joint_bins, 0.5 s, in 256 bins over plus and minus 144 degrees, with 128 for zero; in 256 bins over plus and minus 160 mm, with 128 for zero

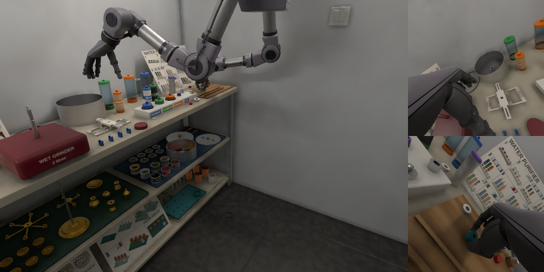R joints -14 15 95 -6 -41 12, 418 -406 853, 8 -22 -97, 99 -6 9, 10, tips 16 29 125, 22 62 126, 5 45 63, -12 43 55, -28 40 51. L joints 19 3 107 3 -89 1, 553 285 1065, 0 0 -100, -100 0 0, 96, tips 15 12 123, 26 -105 124, 5 -106 125, -16 -106 122, -40 -102 103. Torso joints 597. Base. Camera -142 1084 1252, 32 -85 -42, -94 -34 -3

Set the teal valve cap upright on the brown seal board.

128 128 127 128 129 128 27 127 119 130 129 138 131 128 128 128 128 128 128 128 128 128 128 128 128 128 128 128 255 128 128 128 128 128 128 128 128 128 128 128 128 128 128 128 128 128 128 128
